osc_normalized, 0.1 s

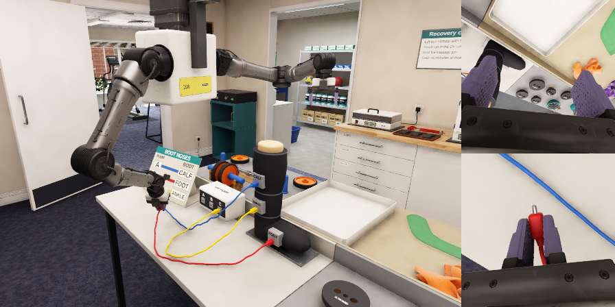R -47 -117 873, -20 39 -90, 89 45 -1, 16. L 509 371 1335, 8 -5 -100, 97 24 7, 94. Base. Camera 890 -985 1517, -52 80 -30, 84 54 0

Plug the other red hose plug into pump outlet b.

[0.071, 0.049, 0.008, -0.002, 0.000, -0.112, 1.00, 0.000, 0.000, 0.000, 0.000, 0.000, 0.000, -1.00, 0.000, 0.000, 0.000]
